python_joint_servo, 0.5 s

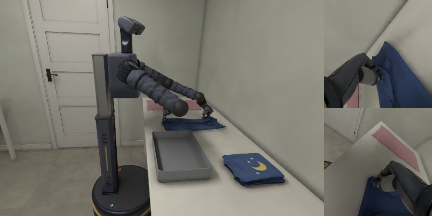R joints 61 27 -98 114 58 -46 3, 321 54 47, -5 0 -100, 3 100 0, 0, tips 14 39 125, 16 52 126, 6 45 63, -10 43 56, -22 42 51. L joints 62 -1 -78 58 19 -86 63, 639 15 68, -5 32 -94, -99 -15 0, 0, tips 16 -36 125, 17 -50 125, 7 -45 63, -10 -43 56, -22 -42 51. Torso joints 743. Base. Camera 135 -1159 592, 12 93 -35, 99 -12 4
right.servo_j([1.056, 0.473, -1.705, 1.994, 1.012, -0.796, 0.060])
right.gripper.move(0.000)
right.move_thumb(0.014, 0.039, 0.125)
right.move_index(0.016, 0.052, 0.126)
right.move_middle(0.006, 0.045, 0.063)
right.move_ring(-0.010, 0.043, 0.056)
right.move_little(-0.022, 0.042, 0.051)
left.servo_j([1.088, -0.016, -1.370, 1.016, 0.336, -1.505, 1.105])
left.gripper.move(0.000)
left.move_thumb(0.016, -0.036, 0.125)
left.move_index(0.017, -0.050, 0.125)
left.move_middle(0.007, -0.045, 0.063)
left.move_ring(-0.010, -0.043, 0.056)
left.move_little(-0.022, -0.042, 0.051)
torso.move(0.743)
base.move(0.000, 0.000, 0.000)

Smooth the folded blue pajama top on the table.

right.servo_j([1.033, 0.506, -1.724, 1.983, 1.004, -0.759, 0.022])
right.move_thumb(0.019, 0.074, 0.108)
right.move_index(0.023, 0.020, 0.108)
left.servo_j([1.118, -0.193, -1.469, 0.726, 0.381, -1.439, 1.120])
left.move_thumb(0.019, -0.069, 0.109)
left.move_index(0.023, -0.019, 0.108)
left.move_little(-0.021, -0.042, 0.051)
